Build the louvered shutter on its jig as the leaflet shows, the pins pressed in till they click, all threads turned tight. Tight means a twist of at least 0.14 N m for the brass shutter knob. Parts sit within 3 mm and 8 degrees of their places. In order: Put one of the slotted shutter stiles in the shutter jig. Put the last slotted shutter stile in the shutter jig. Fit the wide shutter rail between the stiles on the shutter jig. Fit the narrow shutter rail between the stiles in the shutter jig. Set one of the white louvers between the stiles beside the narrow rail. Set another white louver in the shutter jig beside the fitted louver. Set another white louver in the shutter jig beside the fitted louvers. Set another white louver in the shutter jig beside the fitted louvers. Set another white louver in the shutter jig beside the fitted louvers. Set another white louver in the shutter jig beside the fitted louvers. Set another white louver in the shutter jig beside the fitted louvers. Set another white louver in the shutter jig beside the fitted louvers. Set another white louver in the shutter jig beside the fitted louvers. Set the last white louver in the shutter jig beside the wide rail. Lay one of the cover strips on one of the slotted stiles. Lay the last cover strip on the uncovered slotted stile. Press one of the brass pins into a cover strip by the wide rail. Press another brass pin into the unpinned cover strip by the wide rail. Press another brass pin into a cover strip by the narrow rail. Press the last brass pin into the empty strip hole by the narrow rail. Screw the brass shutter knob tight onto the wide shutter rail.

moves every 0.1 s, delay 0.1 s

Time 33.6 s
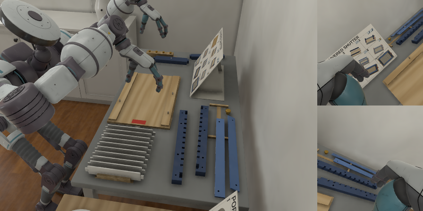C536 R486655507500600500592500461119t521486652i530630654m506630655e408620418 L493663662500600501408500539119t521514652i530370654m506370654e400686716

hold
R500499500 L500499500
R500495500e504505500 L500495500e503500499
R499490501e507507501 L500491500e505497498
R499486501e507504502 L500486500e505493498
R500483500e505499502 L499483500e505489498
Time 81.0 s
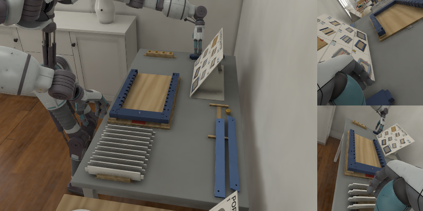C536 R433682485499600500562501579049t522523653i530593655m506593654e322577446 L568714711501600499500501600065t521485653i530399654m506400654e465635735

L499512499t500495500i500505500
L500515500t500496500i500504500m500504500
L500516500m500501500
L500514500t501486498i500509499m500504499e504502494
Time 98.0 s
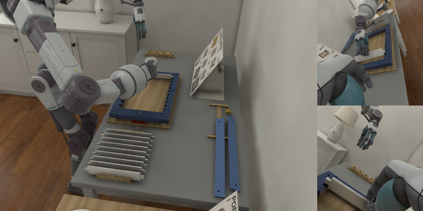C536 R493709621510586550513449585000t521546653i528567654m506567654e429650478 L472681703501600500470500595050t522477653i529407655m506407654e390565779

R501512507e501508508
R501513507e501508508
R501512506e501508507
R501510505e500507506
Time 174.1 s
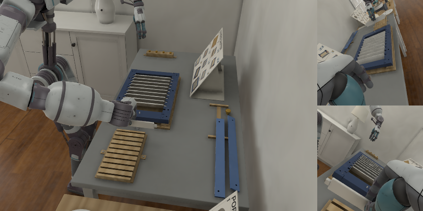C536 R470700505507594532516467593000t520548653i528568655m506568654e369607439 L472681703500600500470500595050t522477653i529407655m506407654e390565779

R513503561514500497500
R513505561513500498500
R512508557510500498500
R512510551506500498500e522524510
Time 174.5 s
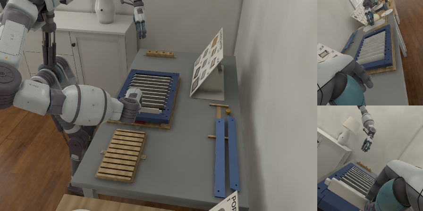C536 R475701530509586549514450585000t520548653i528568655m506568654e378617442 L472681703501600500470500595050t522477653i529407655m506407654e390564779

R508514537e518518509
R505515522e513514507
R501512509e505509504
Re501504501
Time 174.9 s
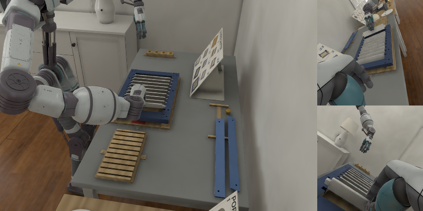C536 R479706544510585552513447584000t520548653i528568655m506568654e386625446 L472681703500600500470500595050t522477653i529407655m506407654e390564779

hold
R500500500
R500500500501500500500
R501501500
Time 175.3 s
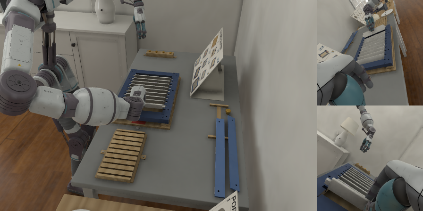C536 R479707544510585552513447583000t520548653i528568655m506568654e386626446 L472681703501600500470500595050t522477653i529407655m506407654e390564779

R501504500502501500500
R501506502e498511504
R500508504501500500500e498513505
R501509506
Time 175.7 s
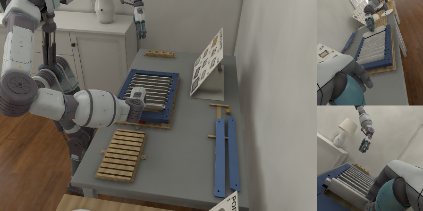C536 R479708545511583554514445582000t521548653i528568655m506568654e386628447 L472681703501600500470500595050t522477653i529407655m506407654e390564779

R501511506
R501512507
R501510506
R501506504
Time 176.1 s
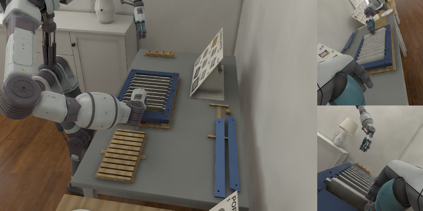C536 R479713547511583554514445582000t520548653i528568655m506568654e386633449 L472681703500600500470500595050t522477653i529407655m506407654e390565779

hold
hold
hold
Rt502514495i501490496m500495497
Rt501500500i500499500m500499500
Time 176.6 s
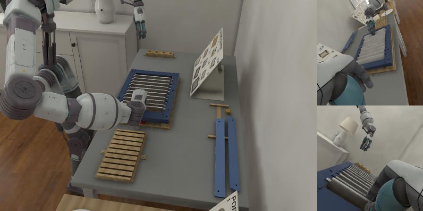C536 R480714548511583554514445582000t520548653i528568655m506568654e387634449 L472681703501600500470500595050t522477653i529407655m506407654e390565779

Rt500499500i500501500m500501500
hold
Rt500499500i500500499m500501500
R500501499t500498500i500500499
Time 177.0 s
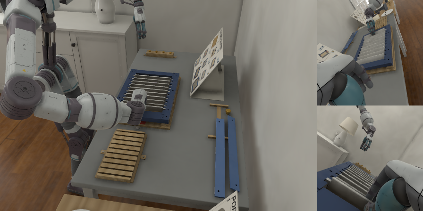C536 R480714548511583554514445582003t520547653i528570655m506570655e387634449 L472681703501600500470500595050t522477653i529407655m506407654e390565779

Rt500495500i499503499m500503499
Rt500494500
Rt500493501m500503499
Rt500493501m500501500
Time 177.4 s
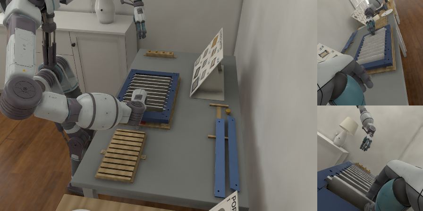C536 R480714548511583554514445582005t521547651i527572654m506573654e387634449 L472681703501600500470500595050t522477653i529407655m506407654e390565779

R499496497t500492502
R499488492t500491502i500499501
R499481489
R499479490t500494501i501500500
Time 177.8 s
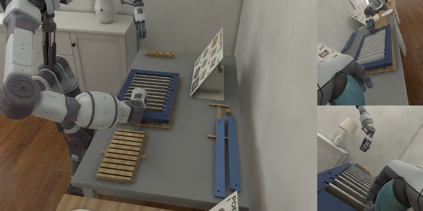C536 R479711546511583554514445582012t521541653i527573655m506574654e386633449 L472681703501600500470500595050t522477653i529407655m506407654e390565779

R499484495t500502500
R499492499t501504500i502501500
hold
hold
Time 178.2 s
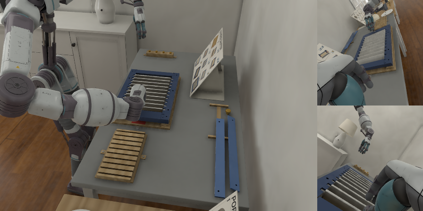C536 R479705544511583554514445582013t521540653i528573654m506574654e384629447 L472681703501600500470500595050t522477653i529407655m506407654e390565779

Ri501500500
R507499495500501500500t500496500i501504499m500504500
R518496487499502500500t500492500i501508499m500508500e509497501
R532495478498506501500t500489500i500511500m500511500e512495501
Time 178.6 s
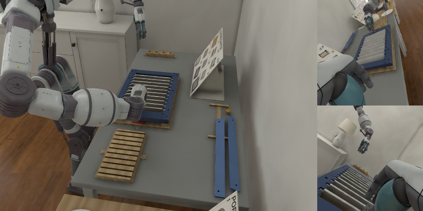C536 R480705544511583554514445582012t521542653i530574655m506574654e384629447 L472681703501600500470500595050t522477653i529407655m506407654e390565779

R544496471496511502500t500489500i500512500m500511500e512494500
R550498467493519503500t500489500i500511500m500511500e509492499
R551498467491525504500t500491500i500509500m500509500e505487496
R548497468490529505500e505482495
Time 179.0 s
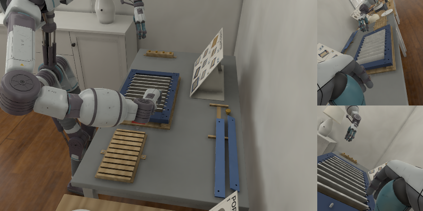C536 R496704533516587548528450582039t521529653i530588654m506588654e389627447 L472681703500600500470500595050t522477653i529407655m506407654e390565779

R543499472491529506500e509479496
R540497475492527505500e512479497
R533498479494522504500e513482499
R526501483495518504500e514485500
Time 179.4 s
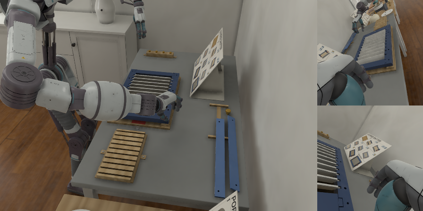C536 R515703519523593529562463569050t521523653i530593654m506593654e393619445 L472680703501600500470500595050t522477653i529407655m506407654e389564779

R525498485495516504500e517482501
R523499486496515504500e519481502
R523499486497515504500e519484503
R523500486497515504500e516492504
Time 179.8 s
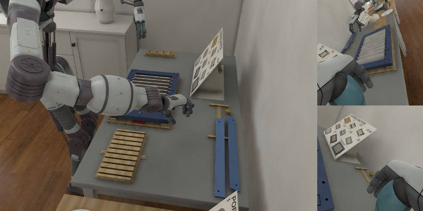C536 R526704511522596517580473553050t521523653i530593654m506594654e400613446 L472681703501600500470500595050t522477653i529407655m506407654e390565779

R523500486497514504500e513502505
R524500485497515505500e510512506
R532501479497520507500e515520510
R543501472497527509500
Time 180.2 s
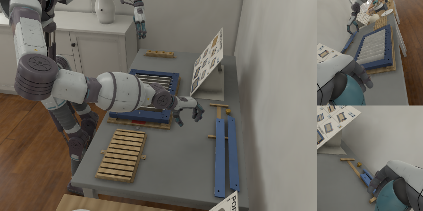C536 R536704505517598510592480535050t521523653i530593654m506594654e406613448 L472681703500600500470500595050t522477653i529407655m506407654e390565779

R551503468498530511500
R554506466499530511500
R553513466499524509500
R548519468499518506500e545511533
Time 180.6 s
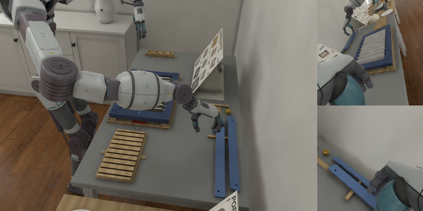C536 R556705491504600504600496496050t521523653i530593654m506594654e420620456 L472681703501600500470500595050t522477653i529407655m506407654e390564779

R534525477499511503500e534511528
R519526487499505501500
R506520495
R501509498
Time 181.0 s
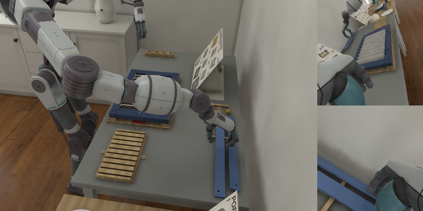C536 R568714483500600504599501483050t521523653i530593654m506594654e434624467 L472681703500600500470500595050t522477653i529407655m506407654e390564779

hold
hold
hold
hold
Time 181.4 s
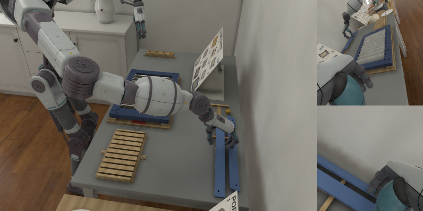C536 R568716482500600503599500483050t521523653i530593654m506594654e435625468 L472681703501600500470500595050t522477653i529407655m506407654e390564779

R500504500
R500508501
R500511501
R501512500
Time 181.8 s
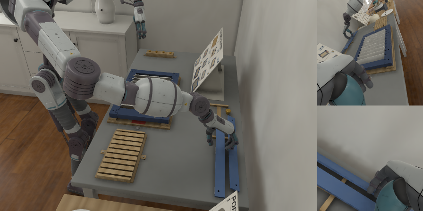C536 R568718482500600503599500483050t521523653i530593654m506594654e435626469 L472681703501600500470500595050t522477653i529407655m506407654e390565779

R502511500
R503510500
R505507499
R505506499
